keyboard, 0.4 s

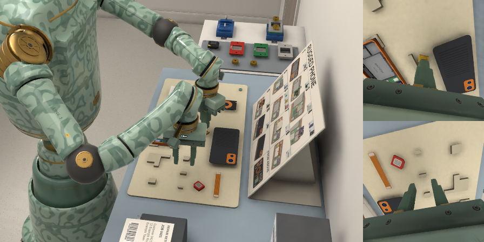R 7 872 929, -1 100 1, -99 -1 13, 34. L 72 883 1100, 0 100 0, 72 0 -69, 0. Base. Camera 924, 0 62 78, 100 0 0

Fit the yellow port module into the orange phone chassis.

R> d31 f7 s49 q38
